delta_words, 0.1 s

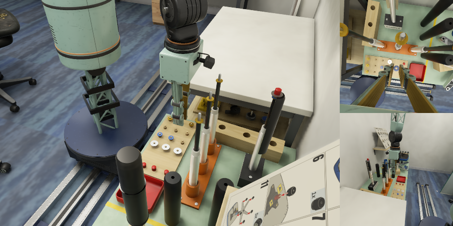R 34 549 625, 1 100 0, -39 0 -92, 21. Base. Camera 799, 0 65 76, 100 0 0

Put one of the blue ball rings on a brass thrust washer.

R left 5 up 47 near 30 tipaway 0 close 8 B500500500
